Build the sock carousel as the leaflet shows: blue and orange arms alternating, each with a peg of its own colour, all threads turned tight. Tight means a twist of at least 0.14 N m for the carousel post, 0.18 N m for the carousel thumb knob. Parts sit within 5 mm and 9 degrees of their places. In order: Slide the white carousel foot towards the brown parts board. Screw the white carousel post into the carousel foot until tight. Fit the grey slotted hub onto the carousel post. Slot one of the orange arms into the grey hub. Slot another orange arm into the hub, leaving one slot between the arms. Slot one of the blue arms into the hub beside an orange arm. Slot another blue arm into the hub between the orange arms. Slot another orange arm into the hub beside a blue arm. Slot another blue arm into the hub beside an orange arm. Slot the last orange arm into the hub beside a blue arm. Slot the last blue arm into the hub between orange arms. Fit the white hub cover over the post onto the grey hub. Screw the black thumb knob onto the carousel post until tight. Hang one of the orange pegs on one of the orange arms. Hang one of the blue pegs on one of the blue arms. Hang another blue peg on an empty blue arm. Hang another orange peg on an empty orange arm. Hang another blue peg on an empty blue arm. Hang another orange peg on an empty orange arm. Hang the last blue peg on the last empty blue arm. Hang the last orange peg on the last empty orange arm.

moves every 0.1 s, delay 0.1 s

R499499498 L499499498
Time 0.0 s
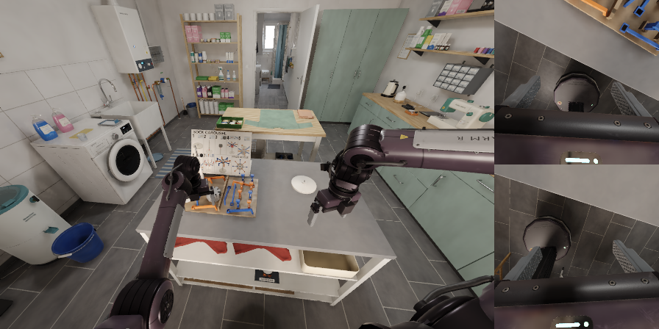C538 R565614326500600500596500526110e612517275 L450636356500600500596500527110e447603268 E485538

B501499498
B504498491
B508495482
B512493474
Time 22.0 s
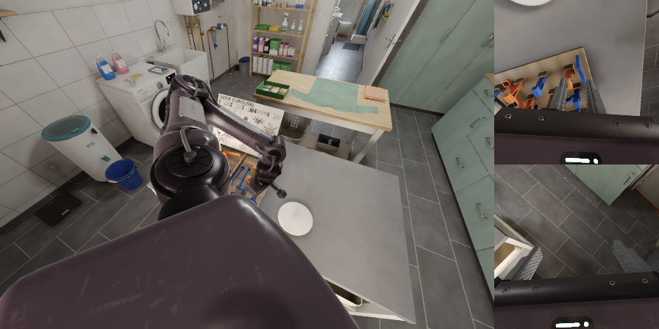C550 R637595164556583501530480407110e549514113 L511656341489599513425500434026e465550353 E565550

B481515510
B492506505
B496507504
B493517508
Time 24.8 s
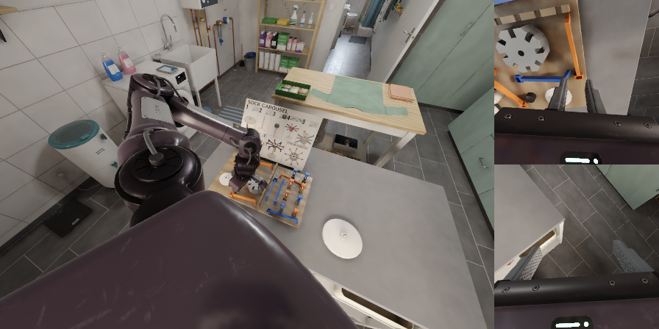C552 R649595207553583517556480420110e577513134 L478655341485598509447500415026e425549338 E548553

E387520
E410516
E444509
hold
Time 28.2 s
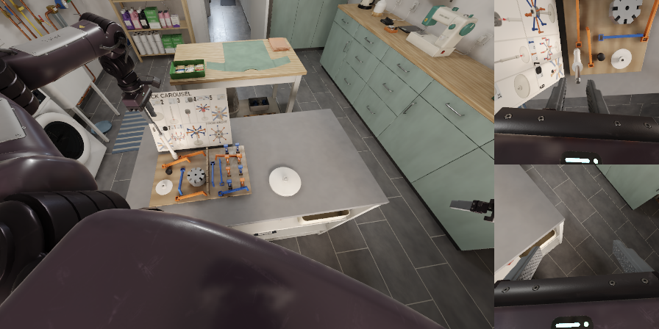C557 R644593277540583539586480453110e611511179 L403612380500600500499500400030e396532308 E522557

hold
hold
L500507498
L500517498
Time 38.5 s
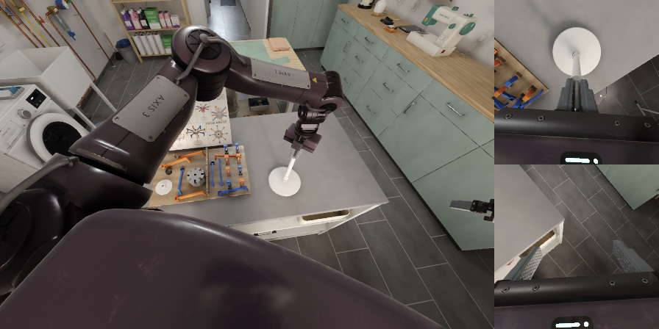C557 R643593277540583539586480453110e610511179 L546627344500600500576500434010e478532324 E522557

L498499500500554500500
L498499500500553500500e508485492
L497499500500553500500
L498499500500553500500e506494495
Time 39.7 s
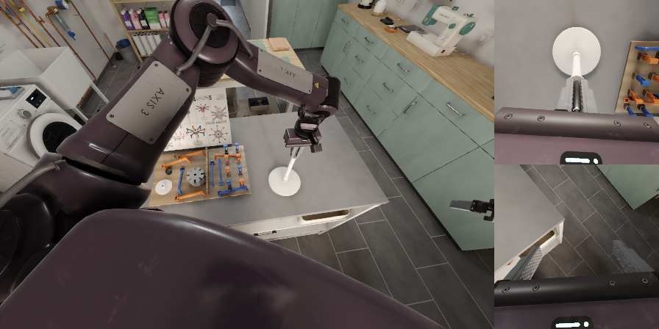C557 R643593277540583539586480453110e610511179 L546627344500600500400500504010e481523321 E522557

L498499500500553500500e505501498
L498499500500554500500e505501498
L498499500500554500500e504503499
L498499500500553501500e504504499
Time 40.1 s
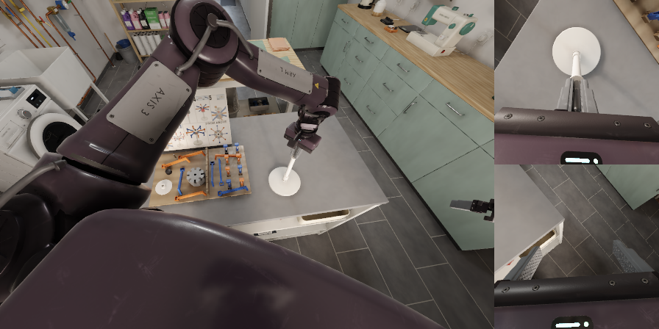C557 R643593277540583539586480453110e610511179 L546627344500600500443500582010e481523321 E522557

L498499500500553500500e506502498
L498499500500553500500e503502499
L498499499500553501500e505502498
L498499499500554500500e504500498
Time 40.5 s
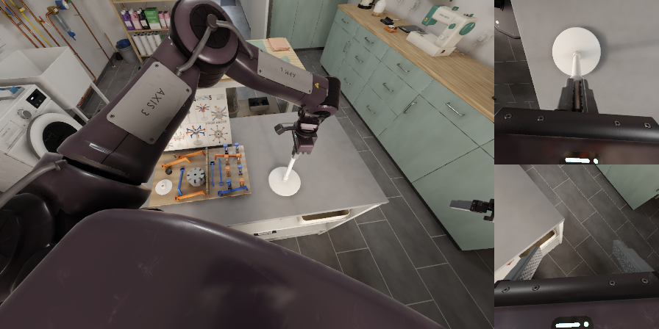C557 R643593277540583539586480453110e610511179 L547627344500600500510500599010e481523321 E522557

L498499499500554500500e505499497
L498499499500554501500e506501497
L498499499500553500500
L498499499500549500500
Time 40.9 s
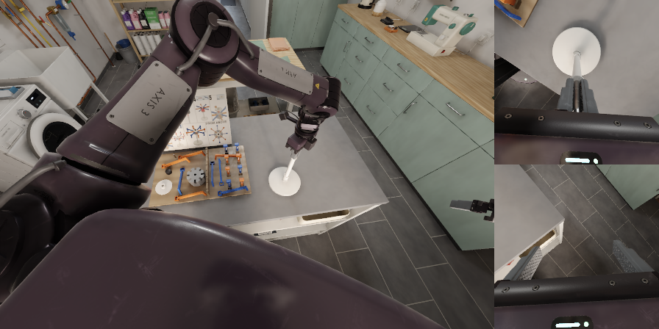C557 R643593277540583539586480453110e610511179 L546627344500600500580500560010e482523320 E522557

L498499499500531500500
L498499500500511500500
hold
hold
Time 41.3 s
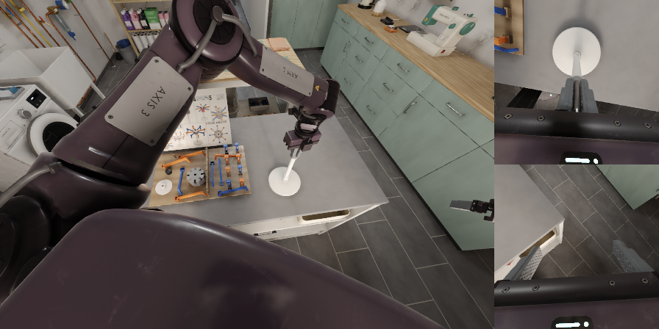C557 R643593277540583539586480453110e610511179 L546627344500600500597500526010e483519318 E522557

L498499499500500500510
hold
hold
hold
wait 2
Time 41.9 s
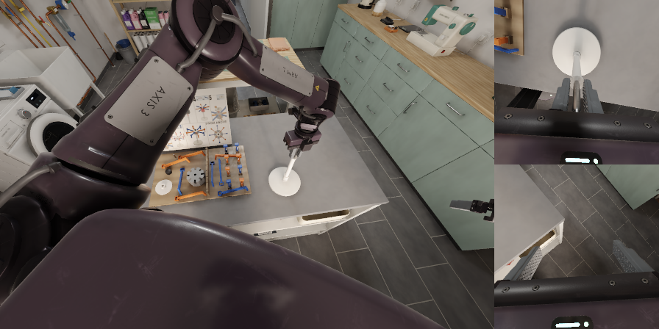C557 R643593277540583539586480453110e610511179 L546627344500600500597500526020e483519318 E522557

L499500499500496500500
L499500499500478500500
L498500499500458500500
L498499500500449500500
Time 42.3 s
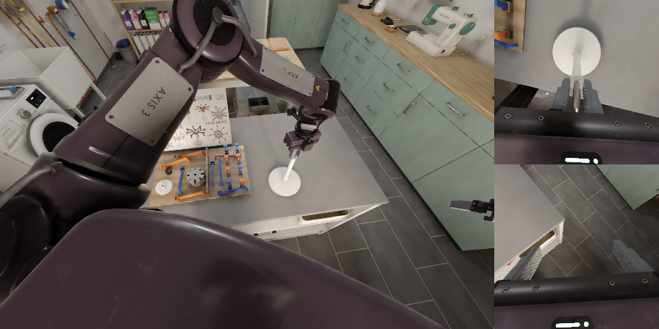C557 R643593277540583539586480453110e610511179 L547627343500600500592500540020e483521319 E522557

L498499500500448500500
L498500499500448500500
L498500499501448500500
L498499499500447500500
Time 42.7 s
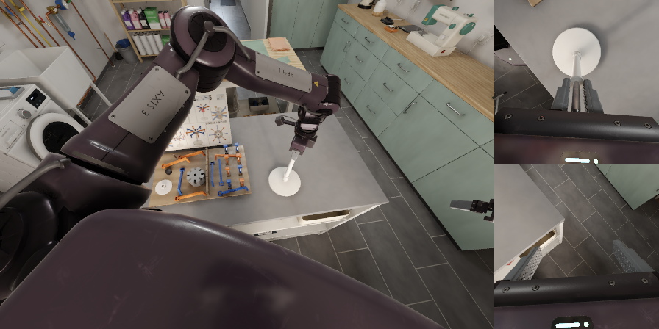C557 R643593277540583539586480453110e610511179 L546627344500600499536500593020e480527322 E522557

L498499499500447500500
L498499499500448500500
L498499499500448500500e501509501
L498500499500448500500e503502499
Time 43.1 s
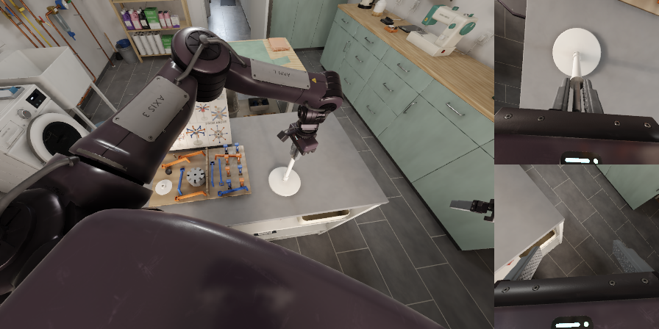C557 R643593277540583539586480453110e610511179 L546627344500600500457500590020e478533325 E522557

L499500499500448500500
L499499499500447500500e505502498
L498499499500447500500e504498498
L498499499500448500500e505500498
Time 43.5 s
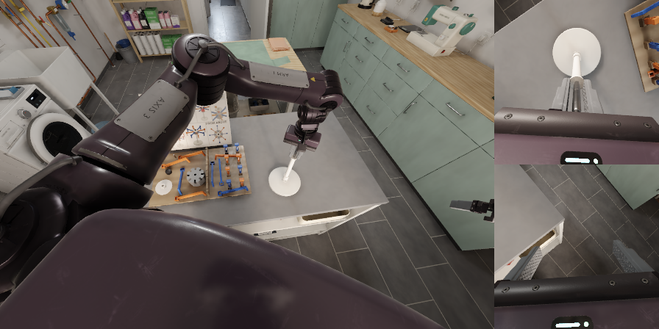C557 R643593277540583539586480453110e610511179 L546627344500600500402500522020e478534325 E522557

L498499499500448500500e505500498
L498499499500448500500e503502499
L498499499500447500500e503502499
L498500499500447500500e505501498
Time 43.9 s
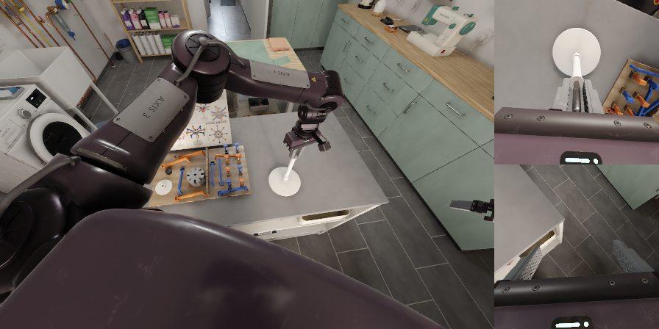C557 R643593277540583539586480453110e610511179 L546627344500600500416500445020e478534325 E522557

L498499499500448500500e505500498
L498499499500448500500e503502499
L498499499500451500500e503502499
L498500500500469500500
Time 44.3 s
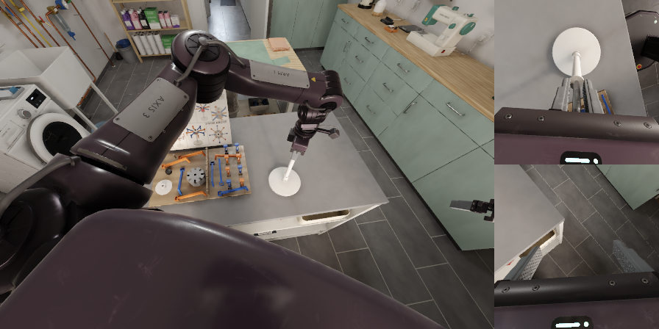C557 R643593277540583539586480453110e610511179 L546627344500600500472500404020e478534325 E522557

hold
hold
L498499498500500500480
hold
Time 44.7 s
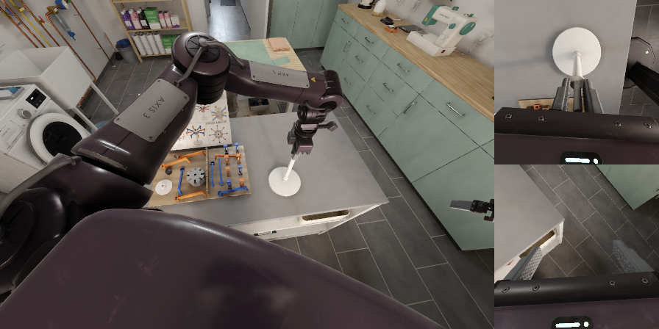C557 R643593277540583539586480453110e610511179 L546627344500600500499500400020e478534325 E522557

hold
hold
hold
hold
L499499499500504500500
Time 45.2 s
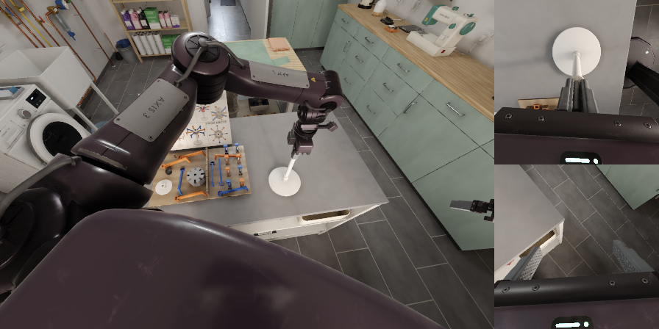C557 R643593277540583539586480453110e610511179 L546627344500600500499500400010e478534325 E522557

L499499499500522500500
L499499499500541500500
L499499499500549500500e508487494
L498499499500551500500
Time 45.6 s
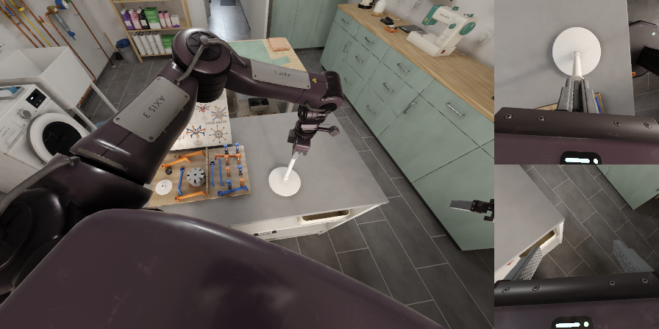C557 R643593277540583539586480453110e610511179 L546627344500600500467500406010e479532324 E522557

L498499499500551500500
L499499499500551500500
L498499499500551500500
L498499498500551500500
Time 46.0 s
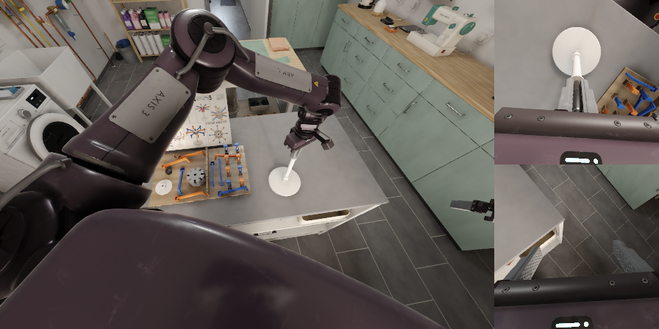C557 R643593277540583539586480453110e610511179 L546627344500600500410500457010e480526322 E522557

L498499499500551500500e506494495
L498499499499551500500e504501498
L498499498500551500500e503504500
L497499498500551500500e503503500
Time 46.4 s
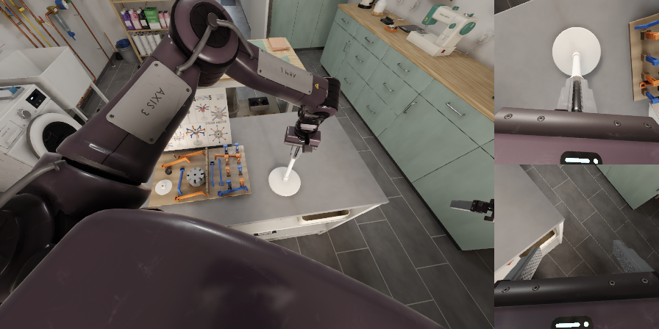C557 R643593277540583539586480453110e610511179 L546627344500600500406500533010e481523320 E522557

L497499499499551500500e504502499
L497499499500551500500e505501498
L497499499500551500500e504503499
L497499499500551501500e504504499
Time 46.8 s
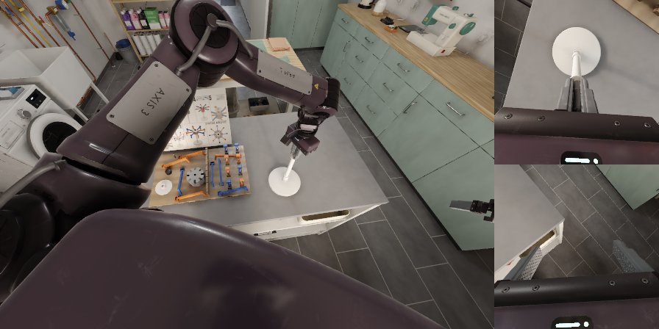C557 R643593277540583539586480453110e610511179 L546627344500600500457500590010e481523320 E522557

L497499499500551501500e505502498
L497499499500551501500e504502498
L497499499500551501500e505502498
L497499500500551501500e505502498
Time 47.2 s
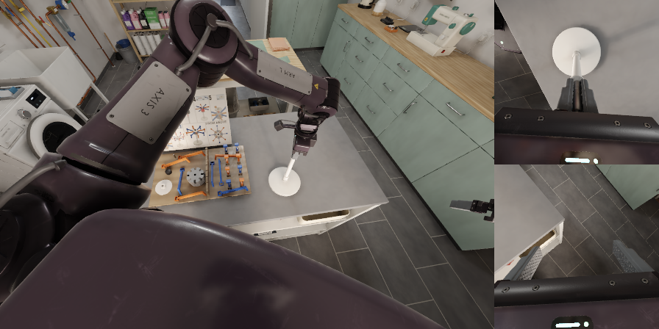C557 R643593277540583539586480453110e610511179 L546627343500600500533500594010e481523320 E522557

L497499500500550501500
L497499500500551500500
L497499500500551500500
L498499500500547500500
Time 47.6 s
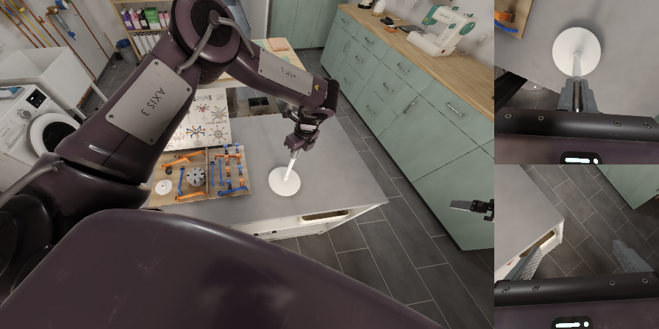C557 R643593277540583539586480453110e610511179 L546627344500600500594500535010e483519318 E522557

L498499500500529500500
L498499500500510500500
hold
hold
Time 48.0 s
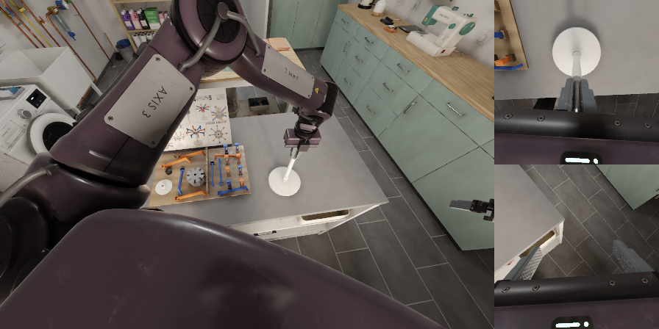C557 R643593277540583539586480453110e610511179 L546627344500600500600500500010e484517317 E522557

L498499500500500500510
hold
hold
hold
hold
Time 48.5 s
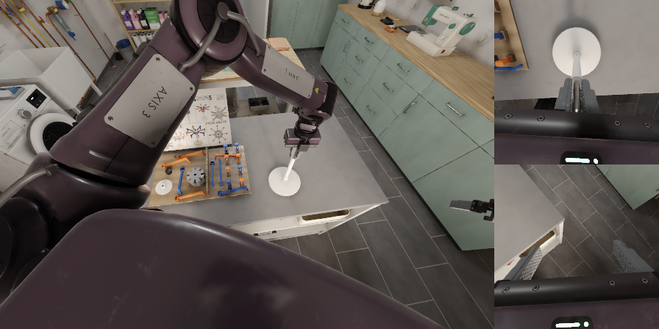C557 R643593277540583539586480453110e610511179 L546627344500600500600500499019e484517317 E522557

L498499499
L499499499500496500500
L499499499500479500500
L499499499500460500500
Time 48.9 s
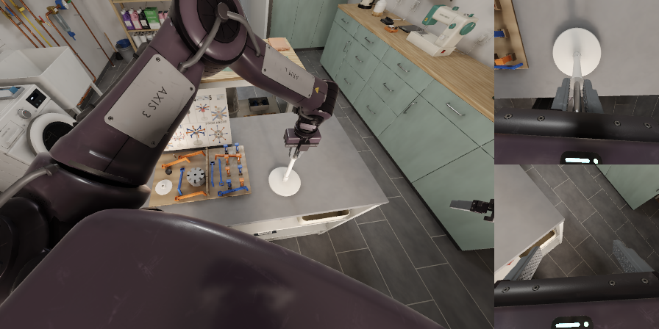C557 R643593277540583539586480453110e610511179 L546627344500600500599500514020e484518317 E522557

L498499499500451500500
L498500499500450500500
L498500499501450500500
L498499499501450500500
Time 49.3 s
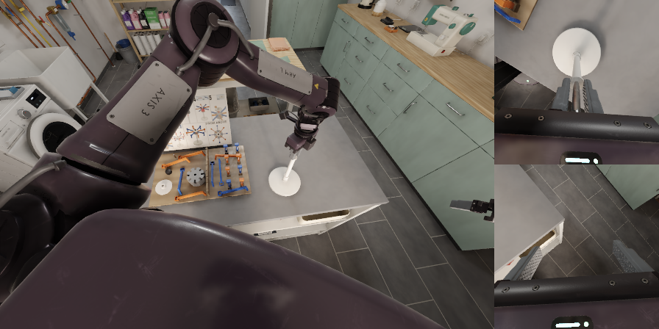C557 R643593277540583539586480453110e610511179 L546627344500600500570500572020e482523320 E522557

L498499499500450500500
L498499499500450500500
L498500499500449500500
L499500499500450500500
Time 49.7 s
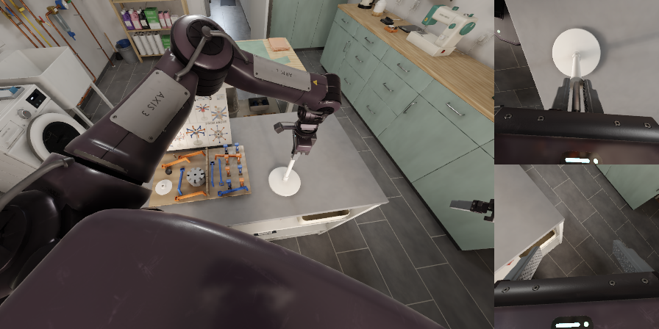C557 R643593277540583539586480453110e610511179 L546627344500600500500500600020e479529323 E522557

L499499499500450500500
L498499499500450500500e501510501
L498499499500450500500e501504500
L498499499500450500500e503502499
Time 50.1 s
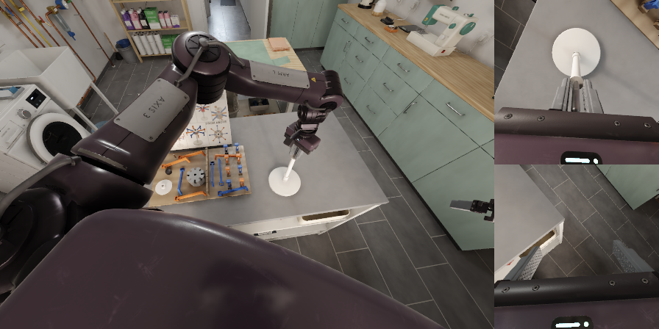C557 R643593277540583539586480453110e610511179 L546627344500600500430500571020e478534324 E522557

L498499499500450500500e503502499
L499500499501450500500e505501498
L499500499501450500500e504499498
L498499498500450500500e505500498
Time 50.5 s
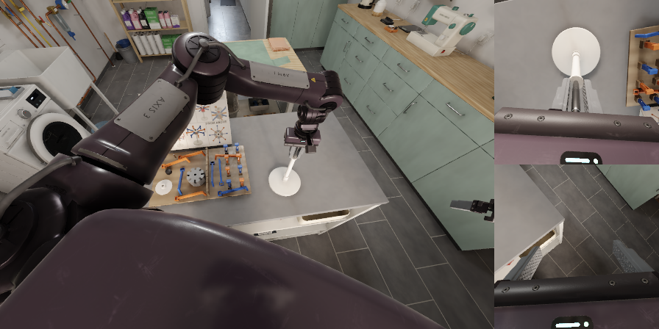C557 R643593277540583539586480453110e610511179 L546627344500600500400500502020e478534325 E522557

L498499499500449500500e505501498
L498499499500449500500e503502499
L498499499500450500500e503502499
L498499500500450500500e502501499
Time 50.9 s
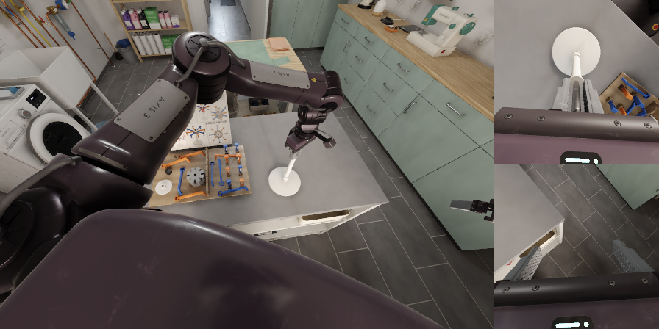C557 R643593277540583539586480453110e610511179 L546627344500600500427500431020e478534325 E522557

L498500499500450500500e503503499
L498499499500453500500e505500498
L499499499500471500500
hold
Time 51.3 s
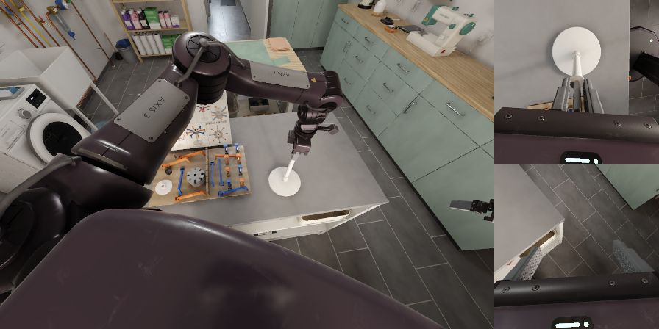C557 R643593277540583539586480453110e610511179 L546627344500600500489500401020e478534324 E522557

L498500499500499500500
L498499499500500500481
L498499499
hold
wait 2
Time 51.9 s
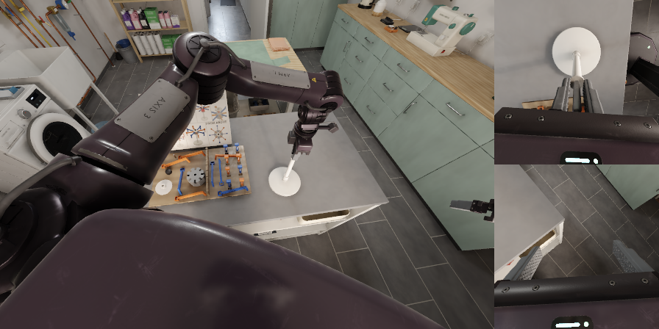C557 R643593277540583539586480453110e610511179 L546627344500600500492500400020e478534324 E522557

hold
L498499499500504500500
L498499499500522500500
L498500499500541500500e507489495
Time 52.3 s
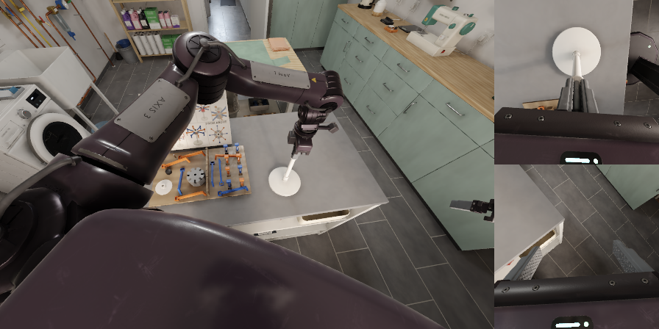C557 R643593277540583539586480453110e610511179 L546627344500600500485500401010e478533324 E522557

L498500499500549500500
L498500499500551500500
L498499499500551500500
L498499499499551500500
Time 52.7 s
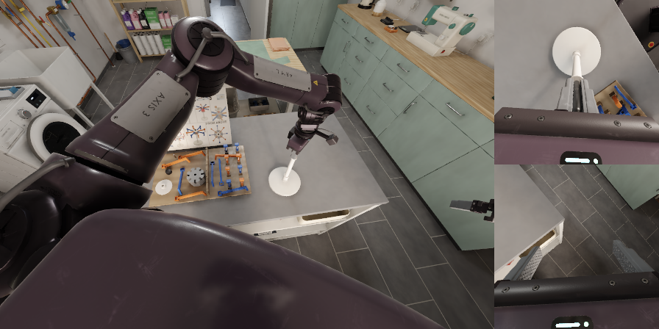C557 R643593277540583539586480453110e610511179 L546627344500600500422500437010e480527322 E522557

L498499499499551500500e509487492
L498499499499551500500e507492494
L498499499499550500500e504501498
L498499499499550500500e503503499
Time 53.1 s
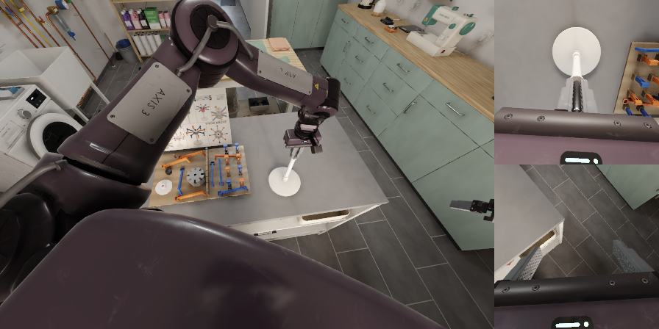C557 R643593277540583539586480453110e610511179 L546627344500600500400500501010e481523321 E522557

L497499499499551500500e503501499
L497499499499551500500e504502499
L498499499500551501500e505502498
L497499499500551501500e505502498
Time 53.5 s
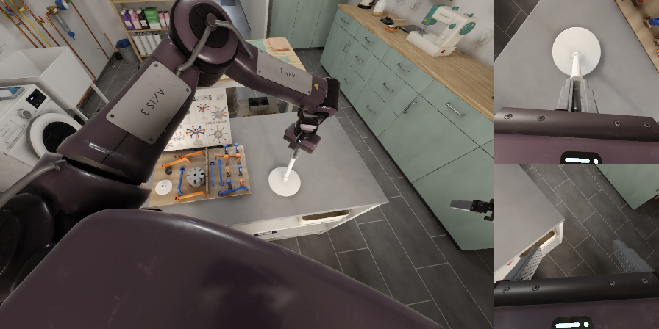C557 R643593277540583539586480453110e610511179 L546627344500600500437500578010e481523321 E522557

L497499499499551501500e505500497
L497499499500551501500e505502498
L497499499500551501500e504504499
L497499500500551501500e505502498
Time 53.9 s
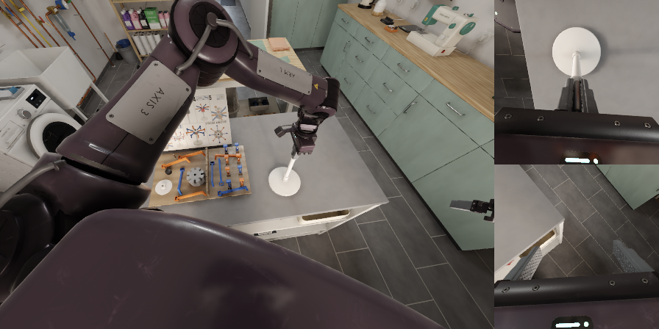C557 R643593277540583539586480453110e610511179 L546627344501600500501500600010e481523320 E522557

L497499499500551501500e505502498
L497499499500551501500
L497499500500551501500
L498499500500551501500
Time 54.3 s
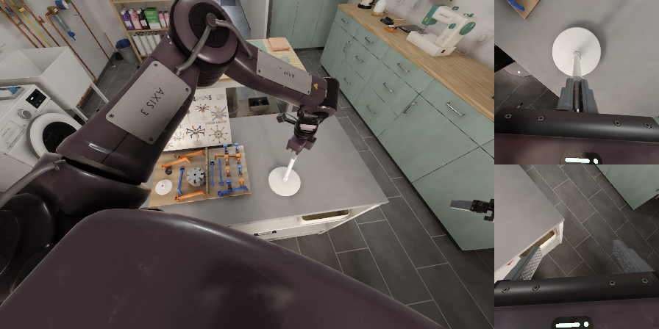C557 R643593277540583539586480453110e610511179 L546627344501600500571500571010e481522320 E522557

L498499500501551500500
L497499500501548500500
L498499500500530500500e507498495
hold
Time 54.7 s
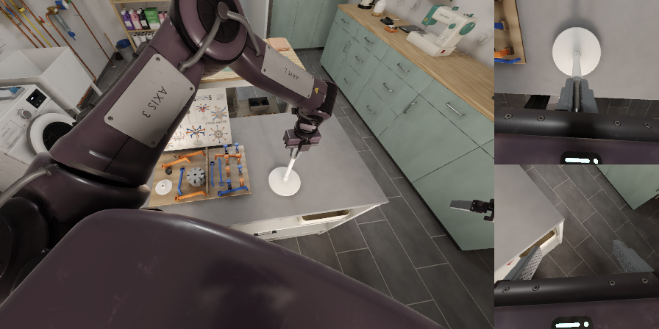C557 R643593277540583539586480453110e610511179 L546627344500600499600500497010e485517316 E522557

L498499500501501500500
hold
hold
L498499500501500500524
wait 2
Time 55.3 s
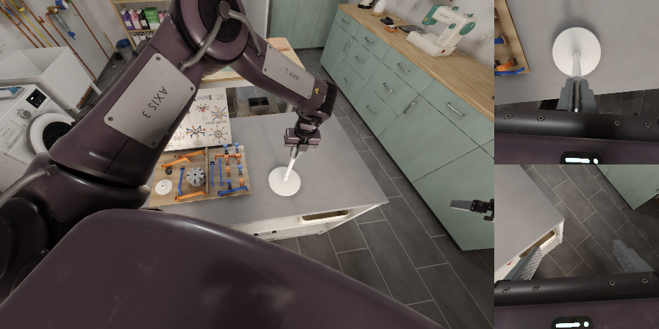C557 R643593277540583539586480453110e610511179 L546627344500600499600500493010e484517316 E522557

hold
hold
L499499498500500500500
L499499498500496500500
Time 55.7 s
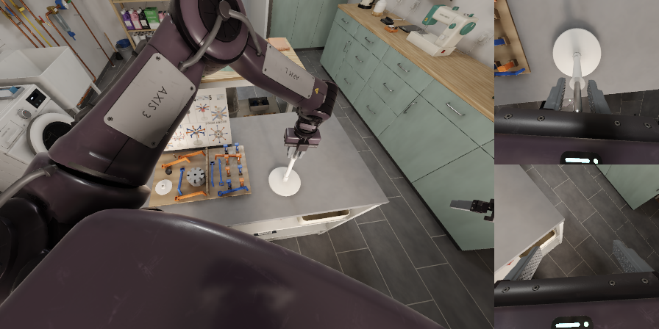C557 R643593277540583539586480453110e610511179 L546627344500600500600500493034e485516316 E522557

L499500499500478500500
L498501499500458500500
L497501500500449500500
L498500500500449500500
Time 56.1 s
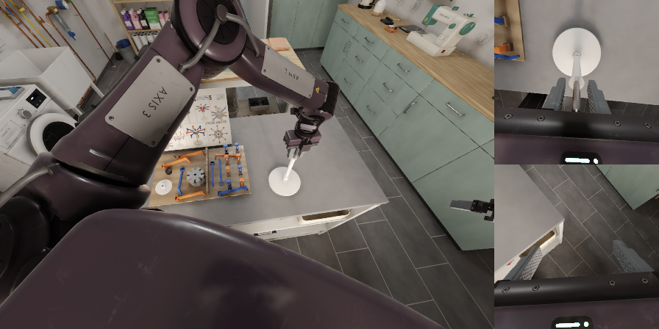C557 R643593277540583539586480453110e610511179 L546628344500600500596500526034e483519318 E522557

L498500499500449500500
L498500499500448500500
L498500499500448500500
L499500499500448500500
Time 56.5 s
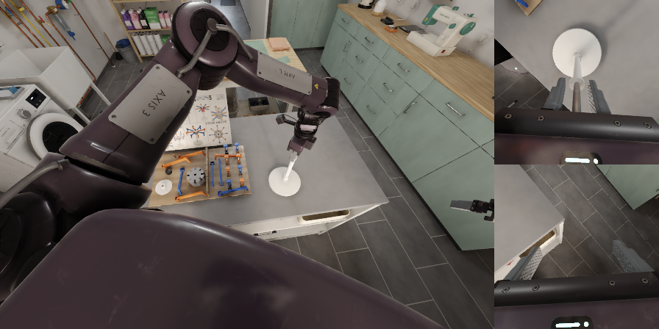C557 R643593277540583539586480453110e610511179 L546628344500600500549500587034e481525321 E522557

L499500499501448500500
L498500499501449500500
L498500498500449500500
L498500499500448500500
